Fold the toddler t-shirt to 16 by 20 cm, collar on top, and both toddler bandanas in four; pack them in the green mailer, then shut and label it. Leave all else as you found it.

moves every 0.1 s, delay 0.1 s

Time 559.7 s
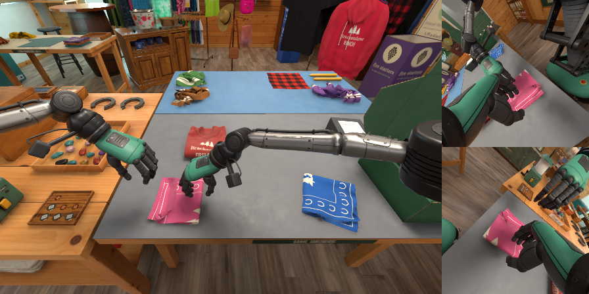C541 R487616330497600499400497500036t515521625i521572625m504573626r487573621l472575609e583544295 L447595329500600500401500517036t515479624i521427625m504428625r488427621l472425609e385533264 E500535

R501510498 L502498501500502500500
R501510499 L502499501500502500500
R500509500 L501499501500502500500
R500508500
R500505500
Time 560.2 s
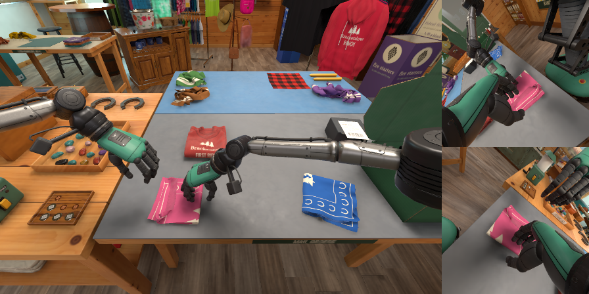C541 R488620330497600499400497500036t515521625i521572625m504572626r487573621l472575609e582547294 L448594329500600500402500520036t515479624i521427625m504428625r488427621l472425609e385533266 E500535

hold
L501500500
hold
hold
R499502500t500506500i500495500m500495500r500495500l500496500
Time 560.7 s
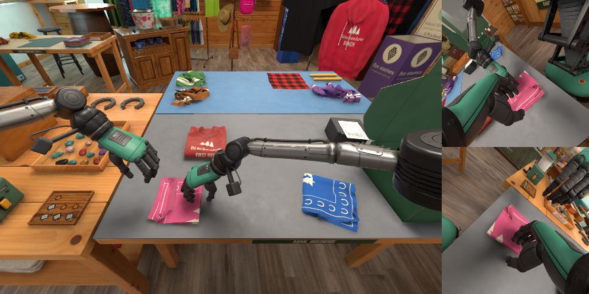C541 R487621330497600500400497500036t515521625i521572625m504572625r487573621l472575609e582547294 L448594329500600500402500520036t515479624i521427625m504428625r488427621l472425609e386533266 E500535

R498502500
R497502500i500495500m500495500r500495500l500496500
R498502499t500506500i500495500m500495500r500495500l500495500
R497502499t500506500i500495500m500495500r500495500l500495500
R497502499t500507499i500495500m500495500r500495500l500495500
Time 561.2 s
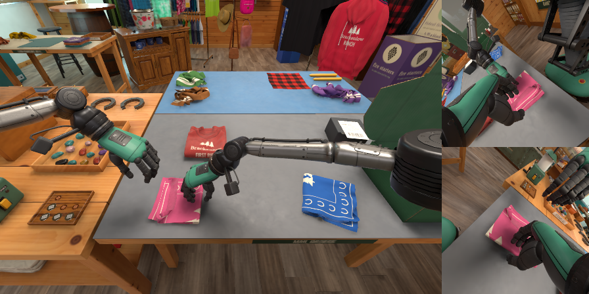C541 R486620330497600499400497500023t515527625i521564625m504565625r487565621l472568610e581547295 L448594329500600500402500520036t515479624i521427625m504428625r488427621l472425609e386533266 E500535

R497502500t500507499i500495500m500495500r500495500l500494500
R497502500t500507499i500495500m500495500r500495500l500494500
R497502500i500495500m500495500r500495500l500494500
R498502499t500504500i500495500m500495500r500495500l500494500
R498502499t500504500i500495500m500495500r500495500l500494500
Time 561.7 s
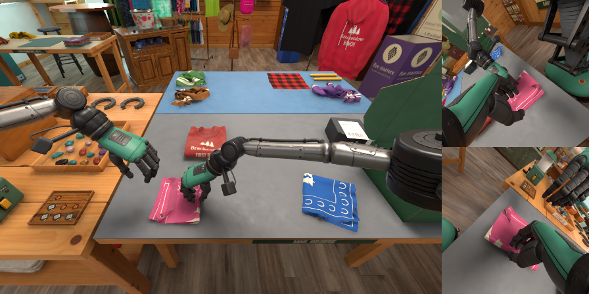C541 R484620330497600500400497500009t515533625i521556626m504557625r487556622l472558610e580547295 L448594329500600500402500520036t515479624i521427625m504428625r488427621l472425609e386533266 E500535

R498502500t500506500i500494500m500495500r500495500l500494500
Rt500502499i500494499m500494499r500495500l500494500
Ri500493499m500494500r500495500l501494500
Ri499493498m500495500r500495500
Rt500504499i499496499m500497500r500496500
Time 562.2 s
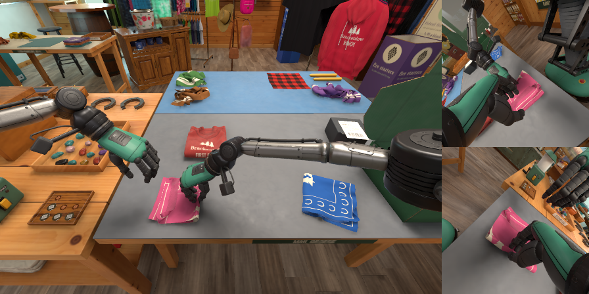C541 R484620330497600500400497500003t515531625i521550625m504550625r487550622l472550610e579547295 L448594329500600500402500520036t515479624i521427625m504428625r488427621l472425609e386533266 E500535

Rt501512498i499497499m500499499
Rt502520494i499493497m501497498
Rt503526491i499490495m501495497
Ri499489495
hold
